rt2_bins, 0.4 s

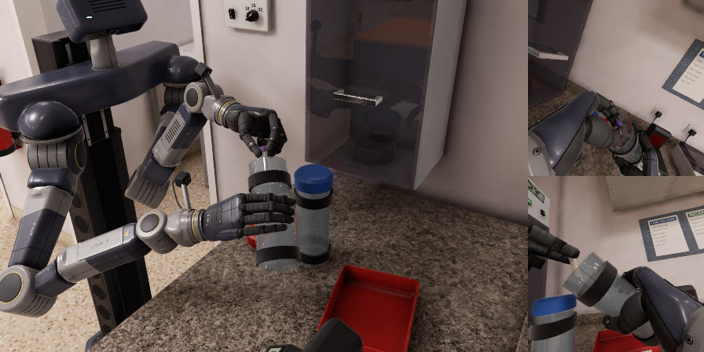R 613 -119 191, 67 71 -24, 59 -31 75, 56, tips 15 12 124, 20 86 127, 4 80 125, -12 84 122, -28 90 109. L 545 -68 279, 61 -70 -37, -79 -58 -20, 6, tips 15 -36 124, 24 -57 125, 6 -56 125, -10 -43 56, -22 -42 51. Camera 1027 -745 676, -51 71 -48, 82 57 -3

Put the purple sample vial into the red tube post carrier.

0 128 128 128 128 128 128 145 128 128 128 128 128 128 128 128 128 128 128 128 128 128 128 134 121 117 129 128 127 255 128 128 128 128 128 128 128 128 128 128 128 128 128 128 128
